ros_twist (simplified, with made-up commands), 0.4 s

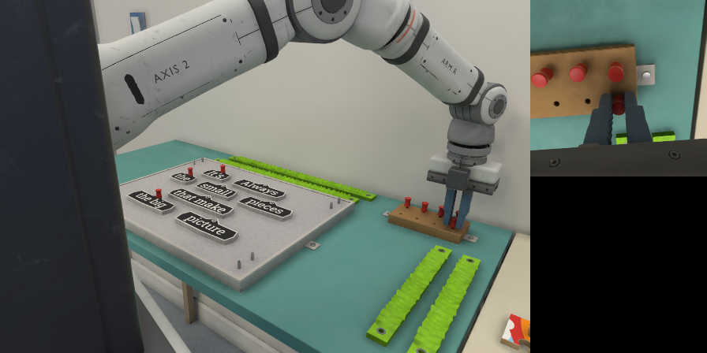R -72 -694 839, 0 0 -100, -97 -24 0, 12. Base. Camera -386 -16 1183, 75 -55 -36, -59 -81 0

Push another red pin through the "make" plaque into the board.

twist: {linear: {x: 0.041, y: 0.033, z: 0.096}, angular: {x: 0.00, y: 0.00, z: 0.00}}
gripper: {position: 0.000}
cmd_vel: {linear: {x: 0.000, y: 0.000}, angular: {z: 0.000}}
